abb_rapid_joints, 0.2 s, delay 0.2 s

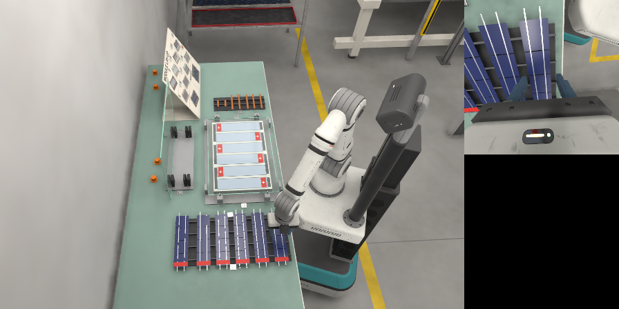R joints -67 8 130 1 42 136, 205 340 47, -1 0 -100, -94 -34 1, 60. Torso joints 425. Base. Camera 203 972 1322, 18 -58 -79, -95 -30 0
MoveAbsJ [-66.7,8.4,129.8,0.6,42.1,136.2], vmax, fine, tool0;
g_MoveTo 59.6;
Set_torso [424.7];
Set_base [0.0,0.0,0.0];

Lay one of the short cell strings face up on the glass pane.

MoveAbsJ [-66.5,9.0,129.8,0.6,41.5,135.9], vmax, fine, tool0;
Set_base [0.2,0.0,0.0];
